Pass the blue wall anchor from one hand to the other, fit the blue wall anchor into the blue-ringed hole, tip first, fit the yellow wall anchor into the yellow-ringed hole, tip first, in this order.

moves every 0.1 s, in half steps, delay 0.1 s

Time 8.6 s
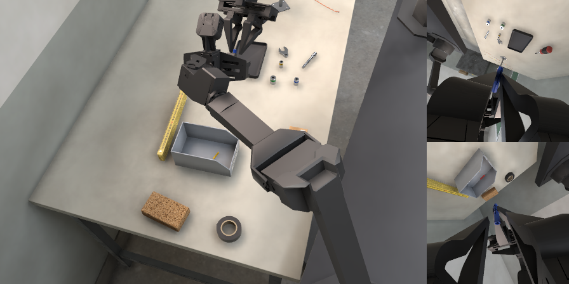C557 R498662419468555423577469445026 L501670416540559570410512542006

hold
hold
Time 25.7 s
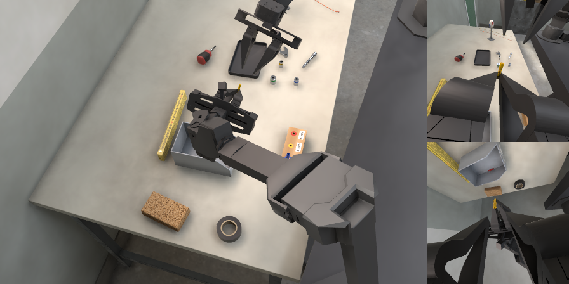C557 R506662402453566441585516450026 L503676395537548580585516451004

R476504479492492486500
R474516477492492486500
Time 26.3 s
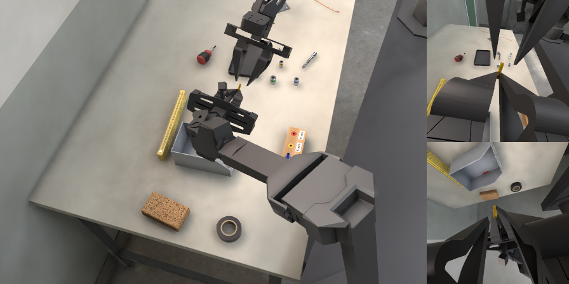C557 R502667399461568438588508453026 L503676395537548580585516451004

hold
hold
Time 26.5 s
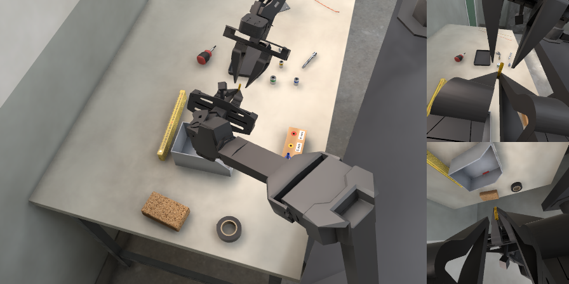C557 R501668398461568438588507453026 L503676395537548580585516451004

hold
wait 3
R500476494498500504474
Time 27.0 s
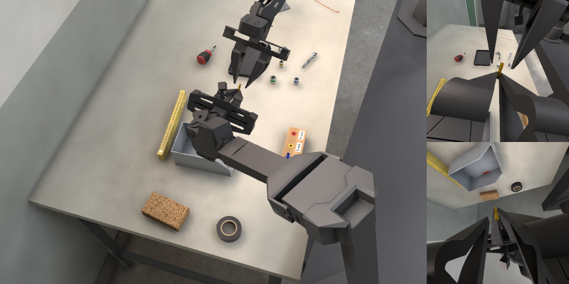C557 R501668398461568438588507453026 L503676395537548580585516451004

hold
hold
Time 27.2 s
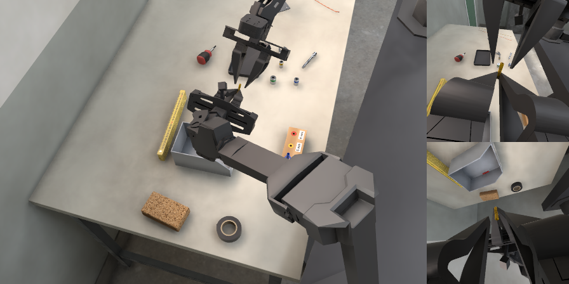C557 R501668398461568438588507453008 L503676395537548580585516451004

hold
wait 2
L502460500508498504520
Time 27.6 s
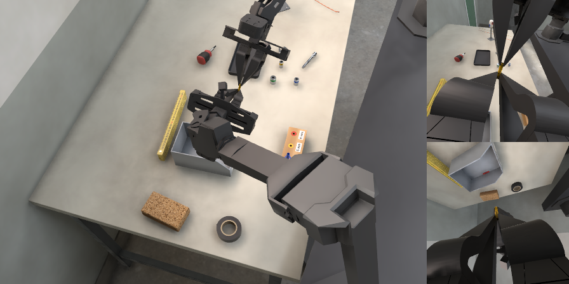C557 R501668398461568438588507453003 L503676395537548579585516450004

L500458498506500504500
L496454488
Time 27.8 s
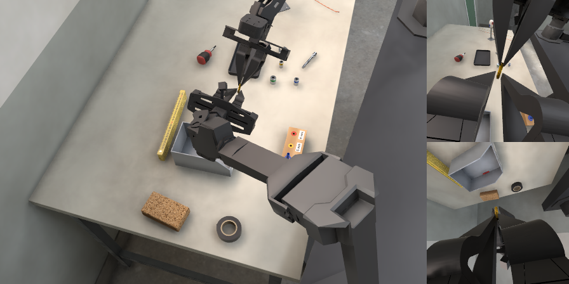C557 R501668398461568438588507453003 L503676395537548580585516451022

R502474494 L489446474
R510460494496504502500 L477432451
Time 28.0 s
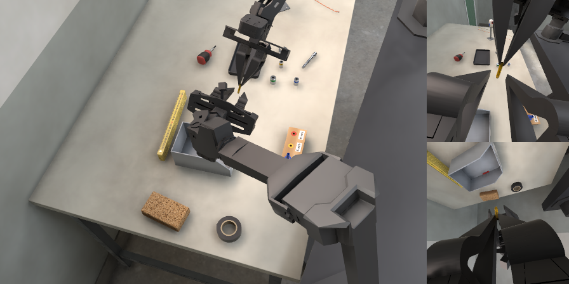C557 R501668398461568438588507453003 L503676394537549579585516450024

R524452491498508500500 L468420427508498504529
R546470483502516490500 L462412411
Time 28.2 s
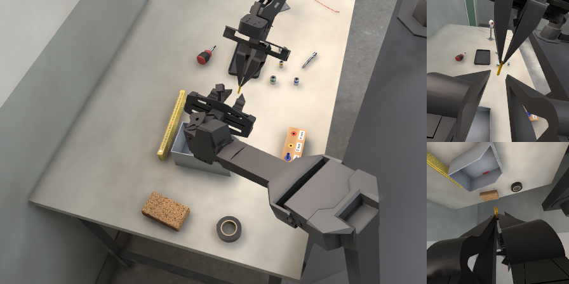C557 R501669398462569438588506452003 L501674391537548579585516450039

R567486475508524482500 L460412405508498506514
R585500468512530478500 L468420417506500506500
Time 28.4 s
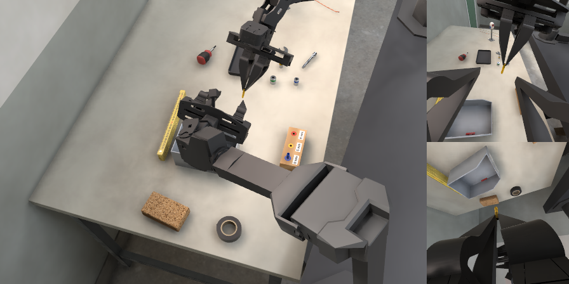C557 R504673397463572442585502448003 L498670385537548580586516451065

R595520462517534474500 L477434437
R599530462519534476500 L489448460
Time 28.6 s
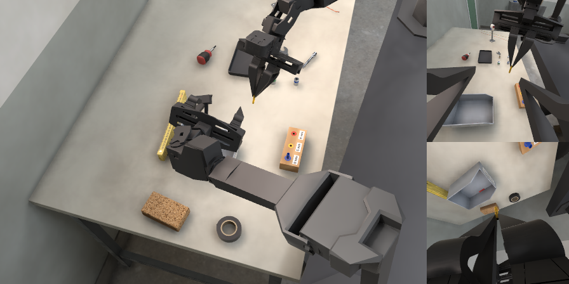C557 R511678395465579449580496440003 L495666379537548580586517451066

R599540462518532480500
R589564468520528484500
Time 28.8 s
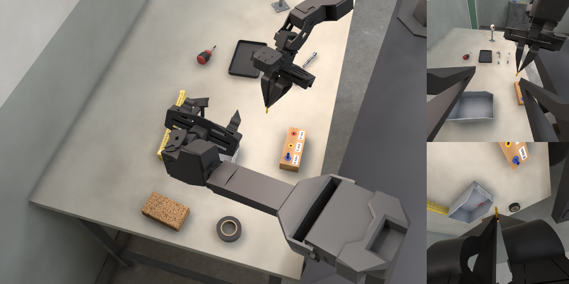C557 R518686392469585458573493432003 L494664376537548580585517451066

R577586472520522486500 L502468494
R556586481514514492500
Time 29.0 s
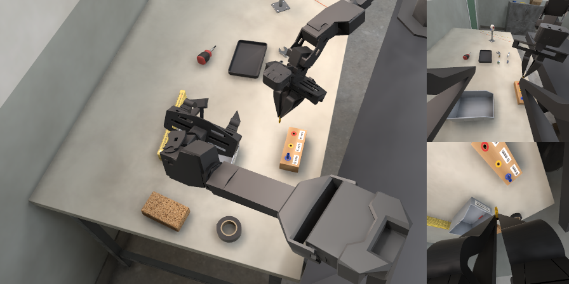C557 R526694390471589466567493426003 L494664375537548580585517451066

R538588489
R524584499
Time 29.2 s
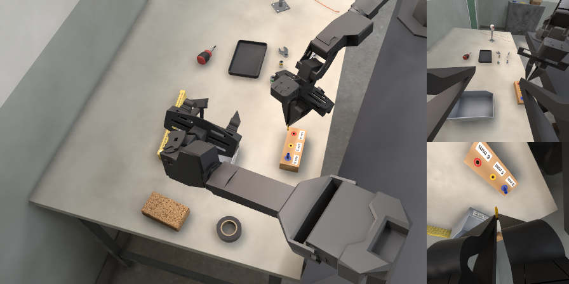C557 R530700389472591470563494423003 L494664375537548580585516451066

R512570502
R508552504
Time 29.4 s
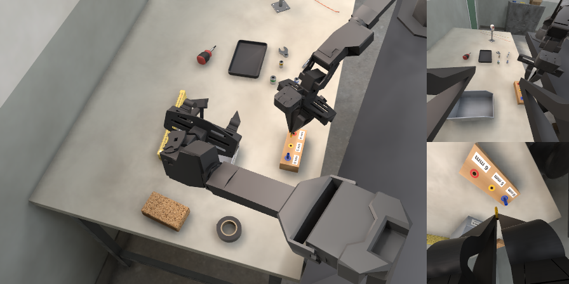C557 R532707389473592472563495423003 L494664375537548580585516451066

R504536502
hold
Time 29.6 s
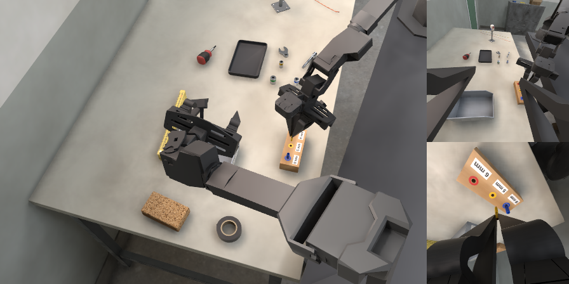C557 R533713390473592472563495422003 L494664375537548580585516451066

hold
R500496496
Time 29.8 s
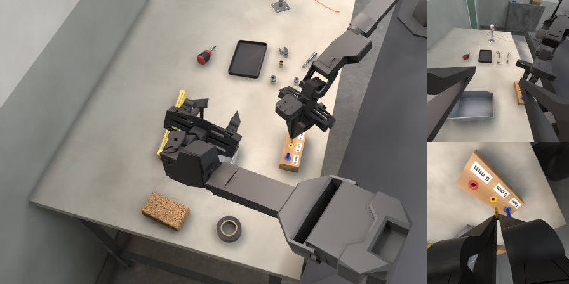C557 R533714390472592472563495422003 L494664375537548580585516451066

hold
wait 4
R494494498
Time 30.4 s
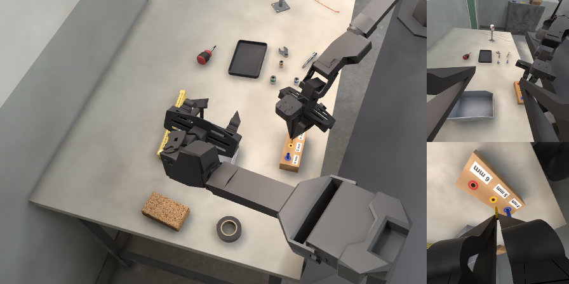C557 R533714390472592472563495422003 L494664375537548580585516451066

R490496498
R490502500
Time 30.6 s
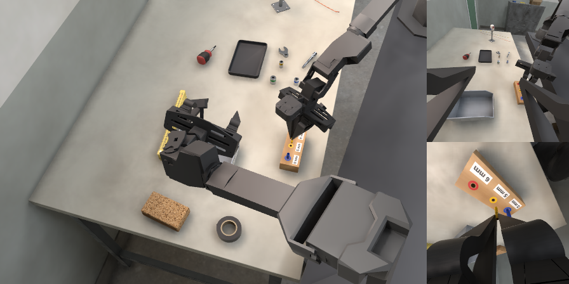C557 R533715390473592472563495423003 L494664375537548580585516451066

R492506502
R492504502
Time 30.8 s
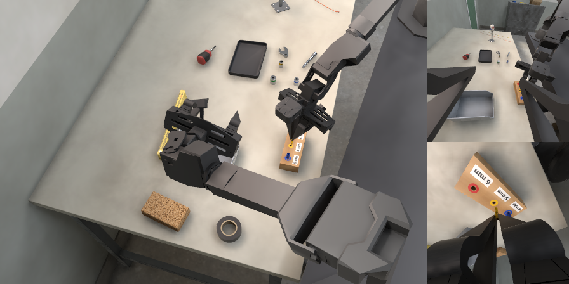C557 R533717390473592472563495423003 L494664375537548580585516451066

R494504500
R496504502
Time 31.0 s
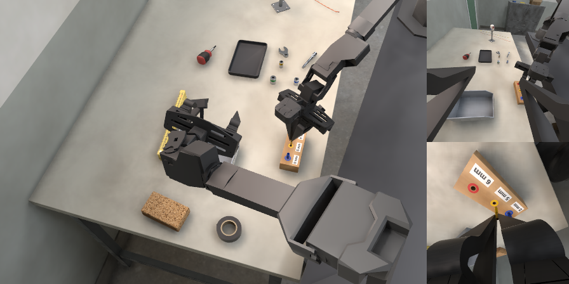C557 R532717390473592472563495423003 L494664375537548580585516451066

hold
hold
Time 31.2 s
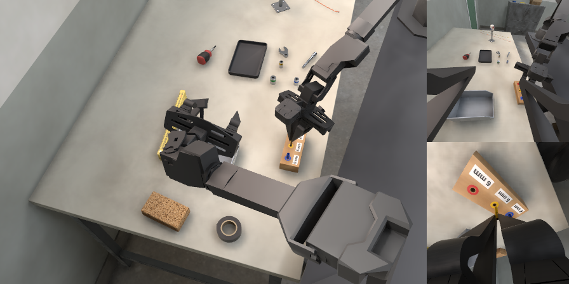C557 R532718390473592472563495423003 L494664375537548580585516451066

hold
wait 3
R496494502
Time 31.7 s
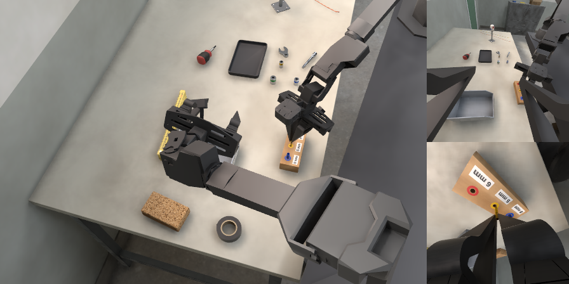C557 R532718390473592472563495423003 L494664375537548580585516451066

R496496504
R496498504
R496500504
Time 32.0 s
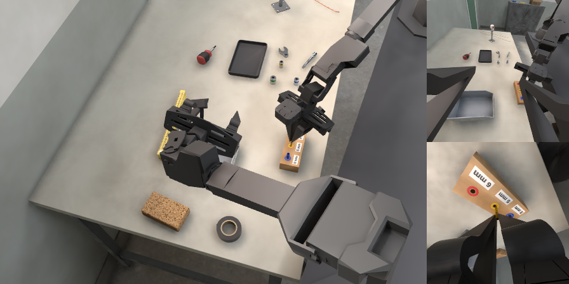C557 R533719390473592472563495423003 L494664375537548580585516451066

R494500502
hold
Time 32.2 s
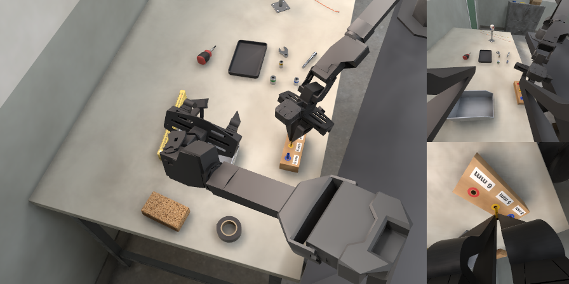C557 R533719390473592472563495423003 L494664375537548580585516451066

hold
hold
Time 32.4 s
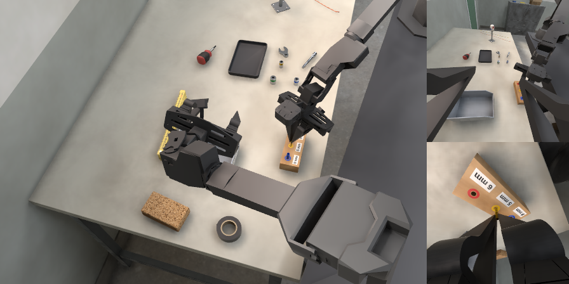C557 R533720391473592472563495423003 L494664375537548580585516451066

R494492500
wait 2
R494498500
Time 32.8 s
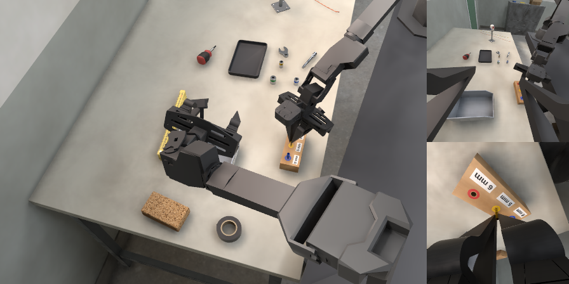C557 R533720391473592472563495423003 L494664375537548580585516451066

R494502500
R494506500
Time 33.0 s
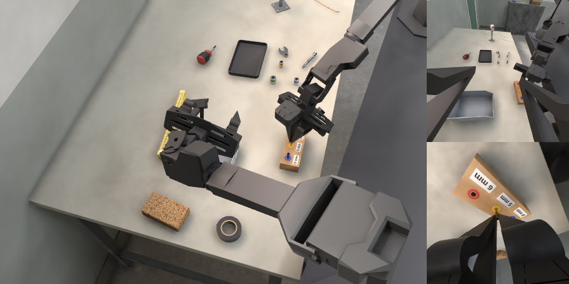C557 R533720391473592472563495423003 L494664375537548580585516451066

R494508500
R494506500
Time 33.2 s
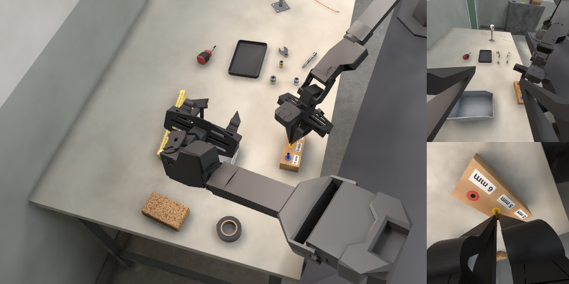C557 R532722391473592472563495423003 L494664375537548580585516451066

R496506502
R496504502
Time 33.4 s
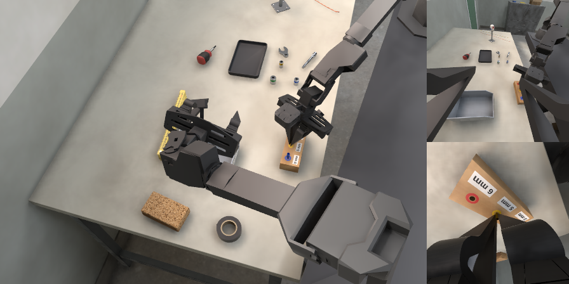C557 R532723391473592472563495423003 L494664375537548580585516451066

R496502502
R496500502
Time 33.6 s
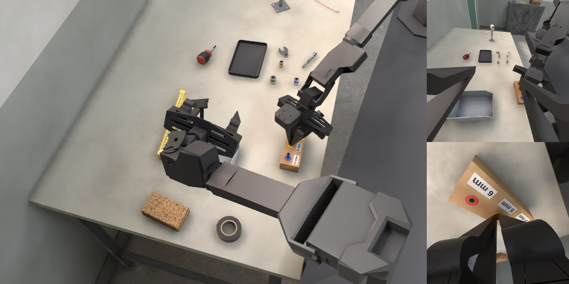C557 R532724391473592472563495423003 L494664375537548580585516451066

hold
hold
R496494502
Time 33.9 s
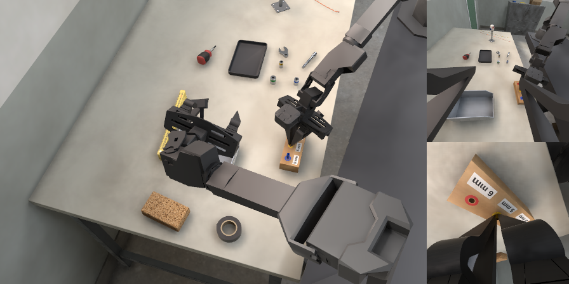C557 R532724391472592471563495423003 L494664375537548580585516451066

R496492502500500500514
R496490502
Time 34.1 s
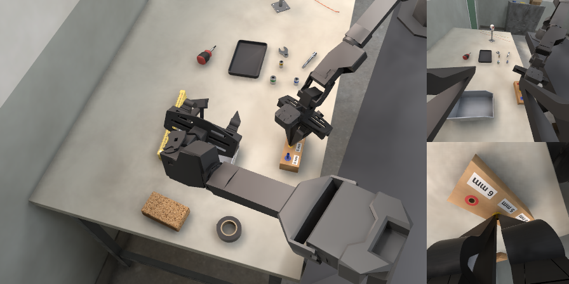C557 R532724391472592471563495423003 L494664375537548580585516451066

hold
hold
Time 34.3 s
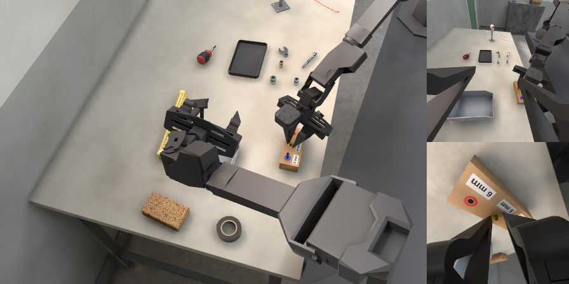C557 R532724391472592472563495423017 L494664375537548580585516451066

R494484500
R490452498496500504500
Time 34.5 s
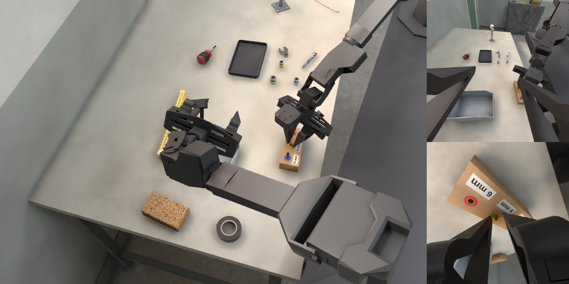C557 R532724391472592472563495423017 L494664375537548580585516451066

R488414496494502508510
R490374500
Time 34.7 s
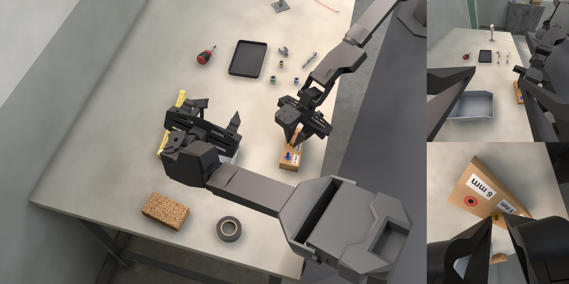C557 R533724391473592472564495423020 L494664375537548580585516451066

R494336504492502510529
R504316510
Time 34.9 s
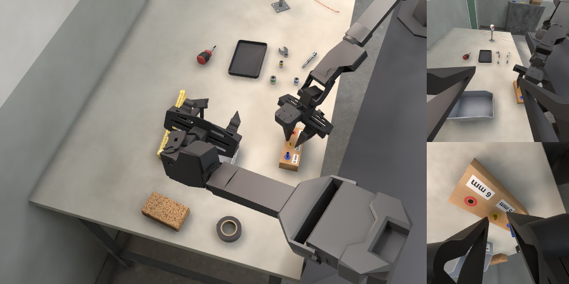C557 R533722391474592472563495423027 L494664375537548580585516451066

R512320518494500510511
R514344518
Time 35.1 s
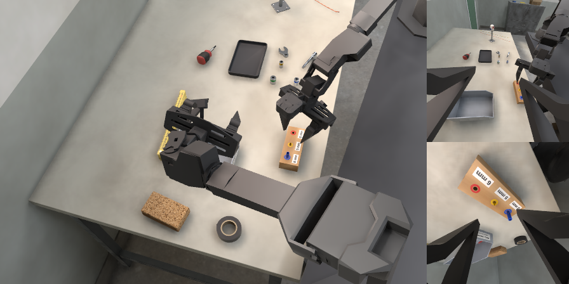C557 R534712392473592472563495423056 L494664375537548580585516451066

R510372516
R504404510494502508500
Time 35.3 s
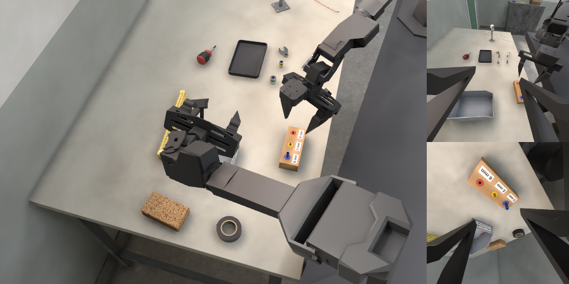C557 R535703393473592472564495423066 L494664375537548580585516451066

hold
hold
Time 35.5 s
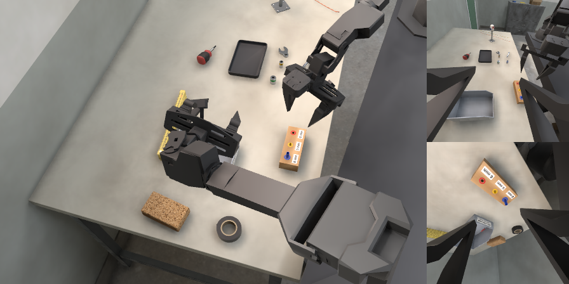C557 R536698394473592472564495423066 L494664375537548580585516451066

hold
hold
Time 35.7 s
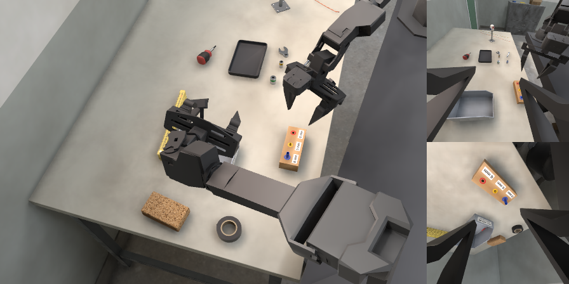C557 R537697394473592472563495423066 L494664375537548580585516451066

hold
hold
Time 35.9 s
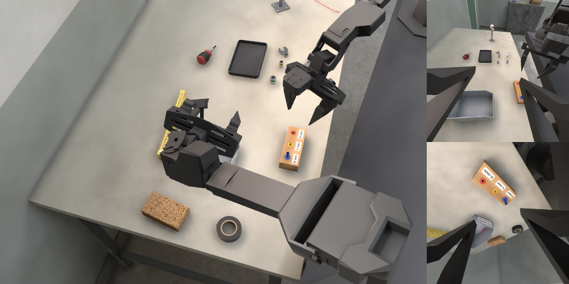C557 R537697394473592472563495423066 L494664375537548580585516451066

hold
hold
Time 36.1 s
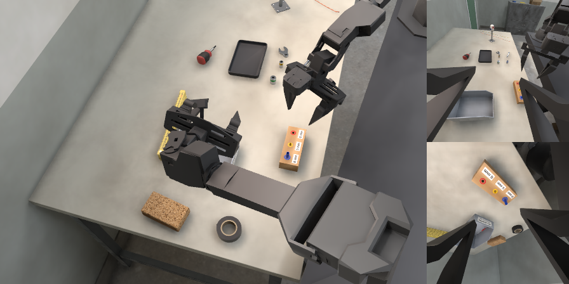C557 R537697394473592472563495423066 L494664375537548580585516451066

hold
hold
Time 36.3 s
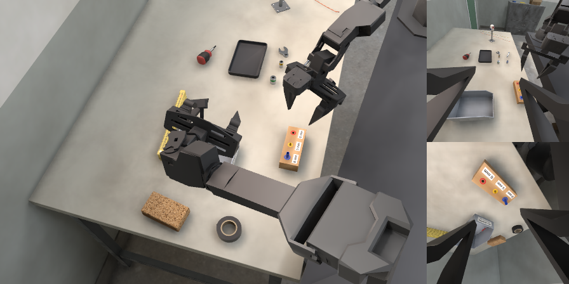C557 R537697394473592472563495423066 L494664375537548580585516451066

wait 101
R492448498
hold
hold
hold
hold
hold
hold
hold
hold
hold
hold
hold
hold
hold
hold
hold
hold
hold
hold
hold
hold
hold
hold
hold
hold
hold
hold
hold
hold
hold
hold
hold
hold
hold
hold
hold
hold
hold
hold
hold
hold
hold
done
